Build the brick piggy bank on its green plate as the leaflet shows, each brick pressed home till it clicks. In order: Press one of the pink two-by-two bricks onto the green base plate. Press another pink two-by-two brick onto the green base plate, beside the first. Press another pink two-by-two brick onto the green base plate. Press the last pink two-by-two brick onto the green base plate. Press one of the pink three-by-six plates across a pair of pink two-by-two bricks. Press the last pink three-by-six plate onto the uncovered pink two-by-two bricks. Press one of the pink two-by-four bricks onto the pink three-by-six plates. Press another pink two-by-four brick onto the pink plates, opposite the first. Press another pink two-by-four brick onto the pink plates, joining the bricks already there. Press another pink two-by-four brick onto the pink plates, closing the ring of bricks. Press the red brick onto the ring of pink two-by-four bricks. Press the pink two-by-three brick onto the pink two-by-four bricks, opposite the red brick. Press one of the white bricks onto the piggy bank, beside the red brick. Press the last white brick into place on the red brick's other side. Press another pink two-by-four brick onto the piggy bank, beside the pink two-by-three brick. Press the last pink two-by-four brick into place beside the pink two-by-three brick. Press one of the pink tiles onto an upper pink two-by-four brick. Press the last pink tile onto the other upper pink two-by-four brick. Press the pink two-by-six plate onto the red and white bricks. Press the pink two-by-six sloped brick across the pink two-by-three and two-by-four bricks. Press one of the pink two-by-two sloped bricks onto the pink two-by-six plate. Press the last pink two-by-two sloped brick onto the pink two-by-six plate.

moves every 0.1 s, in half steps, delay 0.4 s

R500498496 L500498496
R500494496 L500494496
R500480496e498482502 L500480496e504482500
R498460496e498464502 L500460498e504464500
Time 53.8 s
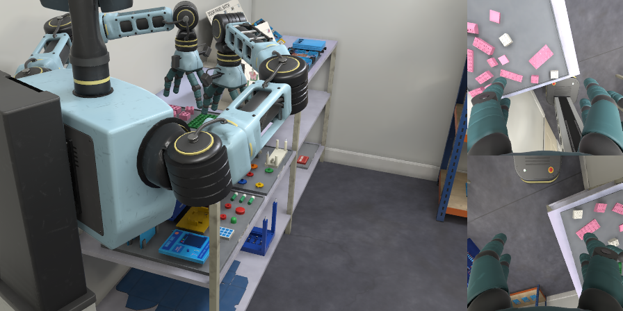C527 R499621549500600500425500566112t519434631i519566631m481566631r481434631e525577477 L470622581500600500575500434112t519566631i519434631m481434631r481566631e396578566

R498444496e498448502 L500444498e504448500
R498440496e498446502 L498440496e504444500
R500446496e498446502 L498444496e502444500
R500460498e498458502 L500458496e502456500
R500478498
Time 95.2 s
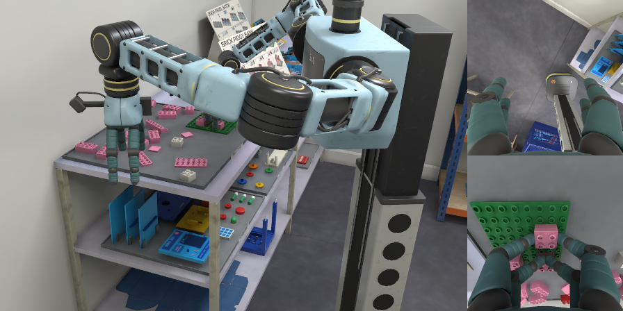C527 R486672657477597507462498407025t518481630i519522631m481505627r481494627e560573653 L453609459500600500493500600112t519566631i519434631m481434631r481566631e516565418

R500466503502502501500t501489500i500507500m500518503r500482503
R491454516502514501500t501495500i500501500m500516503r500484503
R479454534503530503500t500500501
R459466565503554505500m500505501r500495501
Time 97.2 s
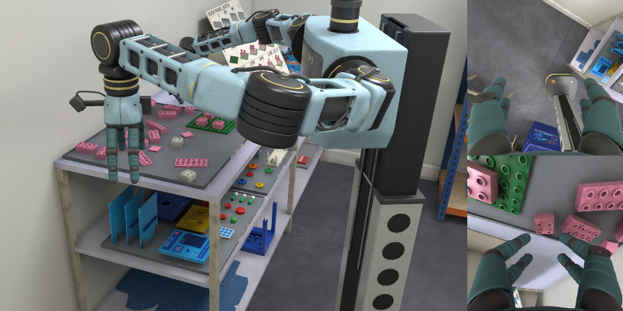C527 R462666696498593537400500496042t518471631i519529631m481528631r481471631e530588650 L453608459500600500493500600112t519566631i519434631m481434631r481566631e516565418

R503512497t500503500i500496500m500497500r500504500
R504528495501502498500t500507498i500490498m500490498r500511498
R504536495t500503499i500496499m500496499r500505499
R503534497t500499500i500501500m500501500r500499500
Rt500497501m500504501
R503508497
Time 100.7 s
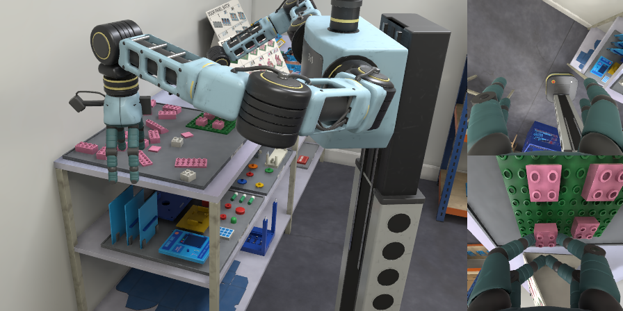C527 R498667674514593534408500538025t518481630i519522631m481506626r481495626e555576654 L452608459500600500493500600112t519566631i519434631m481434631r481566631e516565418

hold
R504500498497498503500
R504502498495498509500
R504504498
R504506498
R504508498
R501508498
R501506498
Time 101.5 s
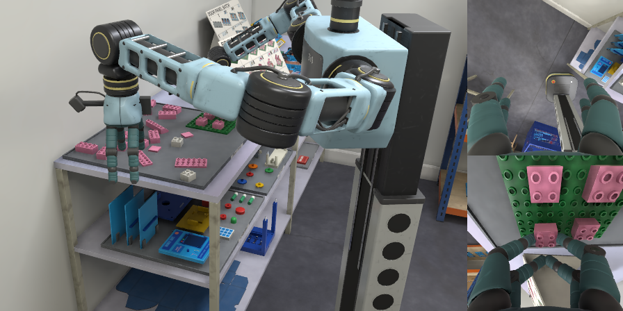C527 R498668674512593533407499538025t518481630i519522631m481506626r481495626e556575654 L452608459500600500493500600112t519566631i519434631m481434631r481566631e516565418

R501506498
R501510498
R501514498
R501518498
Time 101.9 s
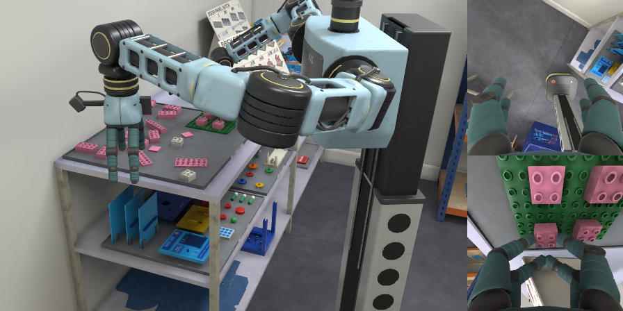C527 R498669674510594532407497538025t518481630i519522631m481506626r481495626e556575654 L452608459500600500493500600112t519566631i519434631m481434631r481566631e516565418

R503522500
R502520501
hold
hold
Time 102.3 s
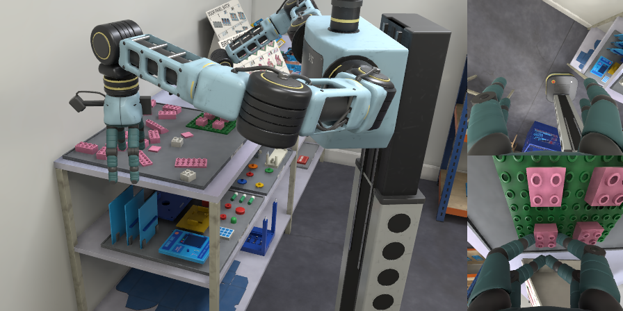C527 R498670674510594532407497537025t518481630i519522631m481506626r481495626e556575654 L453608459500600500493500600112t519566631i519434631m481434631r481566631e516565418

hold
R503506500t500512496i500481493m500490495r500510495
R503498500t501500500i500501500m500499500r500499500
Rt500498500i500502500m500502500r500498500
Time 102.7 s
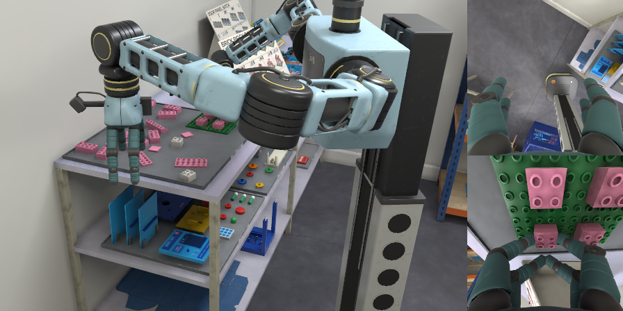C527 R498671674510594532407496538025t518481630i519522631m481506626r481495626e555576654 L453608459500600500493500600112t519566631i519434631m481434631r481566631e516565418

R503496500t500496500i500503500m500504500r500496500
R503484500502500501500t500491500i500508500m500514502r500486502
R503464500t500490500i500509500m500517503r500483503
R503428500t501494501i500504500m500516503r500483503
R503406497t501499501i500500501m500511503r500488503
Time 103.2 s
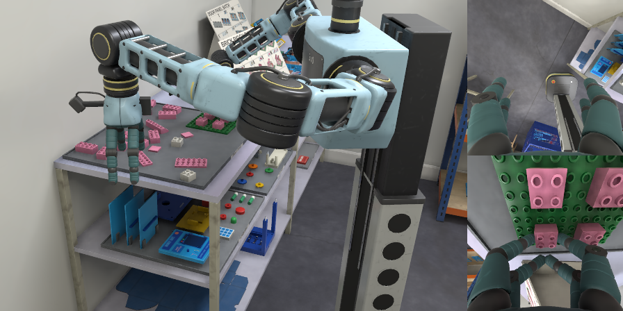C527 R498671674510594532407497537029t518479630i519524631m481507627r481493627e555576654 L452609459500600500493500600112t519566631i519434631m481434631r481566631e516565418

R503420497m500507502e532490496
Ri500498500r500496501
hold
R502498501
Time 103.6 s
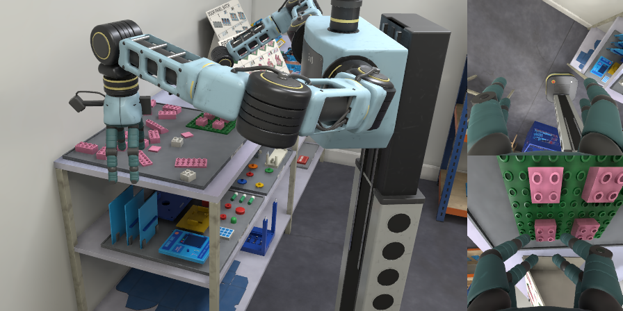C527 R498666674509594533407496537045t518470630i519531631m481521629r481479629e558574653 L452608459500600500492500600112t519566631i519434631m481434631r481566631e516565418

Rm500501500
R503496500
R503488497e497492500 L504488498
R503472497e497474500 L503472497e499476502
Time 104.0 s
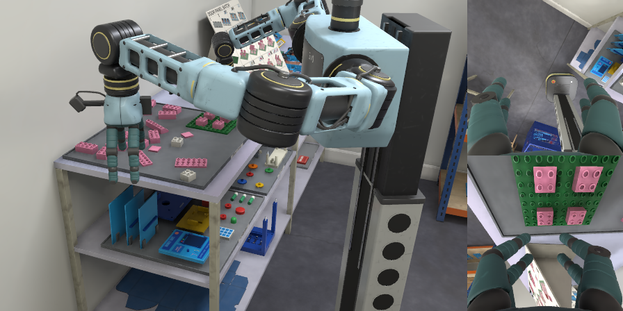C527 R498656674509594533407496537042t519471631i519529631m481528631r481472631e563572653 L453608459500600500493500600112t519566631i519434631m481434631r481566631e516565418

R501456498e497456500 L501456498e499460502
R501450498e497450500 L501452498e499452502
R503456500e497456500 L504458498e499458502
L504474498e500474500
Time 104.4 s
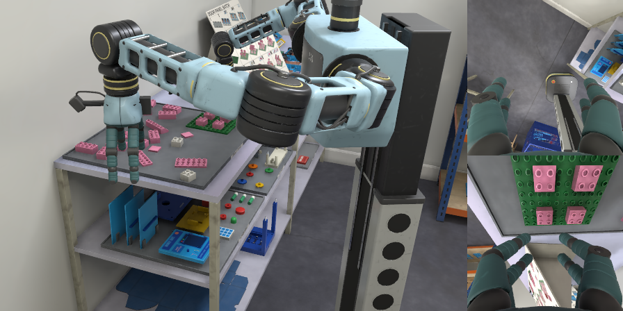C527 R498656674509594533407496537041t519471631i519529631m481528631r481472631e563572653 L452608459500600500493500600112t519566631i519434631m481434631r481566631e516565418

R501488498
hold
hold
hold
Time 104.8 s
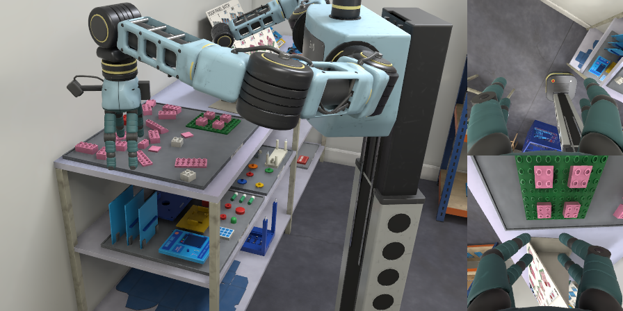C527 R498648674509594533407496537041t519471631i519529631m481529631r481472631e562563653 L452600459500600500493500600112t519566631i519434631m481434631r481566631e516556418

hold
hold
B498498505
B494493514
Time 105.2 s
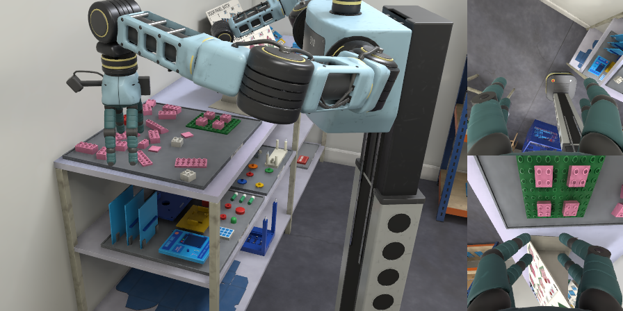C527 R498647674510594533407496537041t519471631i519529631m481529631r481472631e562563653 L452599459500600500493500600112t519566631i519434631m481434631r481566631e516556418

B489488525
R506498502 B485482536
B481477546
B477473555
B474469563
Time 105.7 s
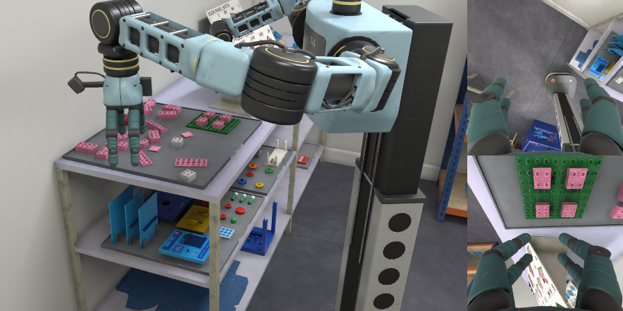C527 R496647673509594533407496536041t519471631i519529631m481529631r481472631e561563654 L454599458500600500491500600112t519566631i519434631m481434631r481566631e519556418

B472465570
B470462576
B469460580
B468459582
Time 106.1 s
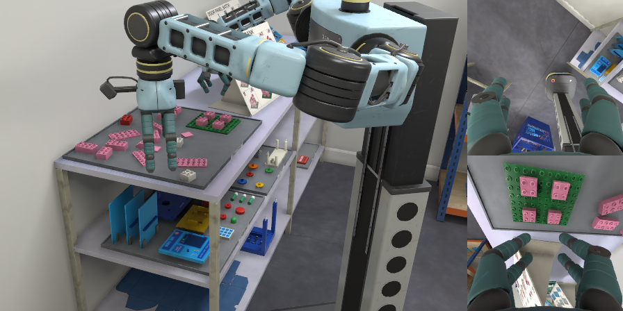C527 R486647672505594534403496524041t519471631i519529631m481529631r481472631e552563661 L471599453500600500478500598112t519566631i519434631m481434631r481566631e540556421

B468458583
B468459583
B468460580
B469462576
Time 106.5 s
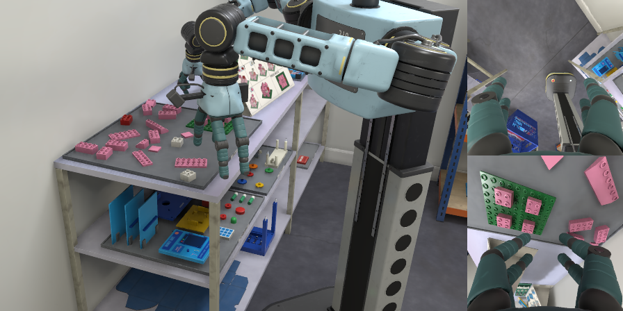C527 R467647666497594534400496503041t519471631i519529631m481529631r481472631e535563670 L500599450500600500458500591112t519566631i519434631m481434631r481566631e573556433

B472464571
B475468565
B477472556
B480477547
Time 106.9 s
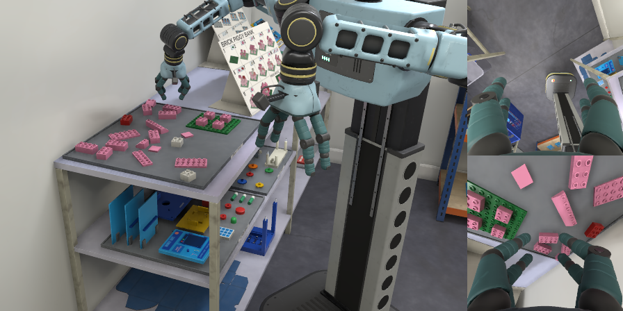C527 R448647656490594532402496479041t519471631i519529631m481529631r481472631e513563675 L531599453500600500438500578112t519566631i519434631m481434631r481566631e607556454

B485482537
B489488527
B493493516
hold
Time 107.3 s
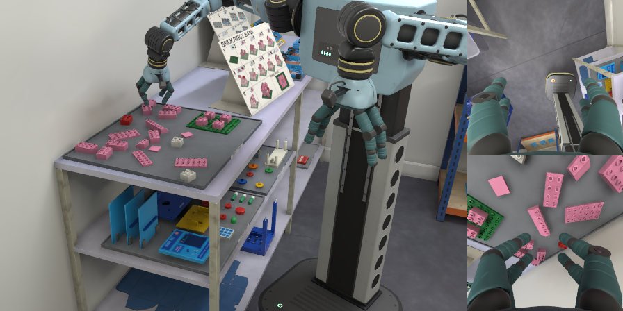C527 R435647645484594530408496461041t519471631i519529631m481529631r481472631e496563675 L555599461500600500424500565112t519566631i519434631m481434631r481566631e630556476

hold
hold
hold
hold
